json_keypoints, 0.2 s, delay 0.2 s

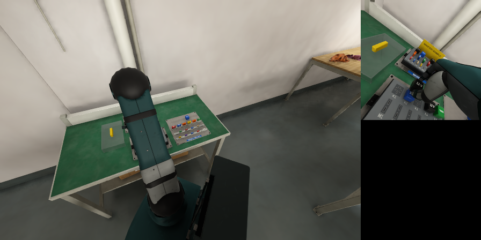R 451 -340 925, 8 6 -100, 63 -77 0, 13, tips 15 27 124, 16 65 125, 7 45 63. Base. Head -68 46. Camera -30 99 1618, 26 -64 -72, -93 -38 0
{"arm": {"points": [441.2, -347.4, 1044.3, 440.4, -327.5, 924.8, 461.0, -352.8, 924.9], "thumb": [15.1, 27.5, 124.0], "index": [15.5, 65.5, 125.3], "middle": [6.6, 44.9, 63.0]}, "base": [0.0, 0.0, 0.000], "head": [-1.184, 0.804]}

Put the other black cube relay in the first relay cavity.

{"arm": {"points": [460.0, -322.4, 1014.9, 462.0, -307.0, 895.5, 475.5, -321.8, 895.5], "thumb": [15.7, 37.1, 121.8], "index": [17.0, 54.6, 122.3], "middle": [6.5, 44.5, 63.5]}, "base": [0.2, 0.0, 0.000], "head": [-1.182, 0.804]}
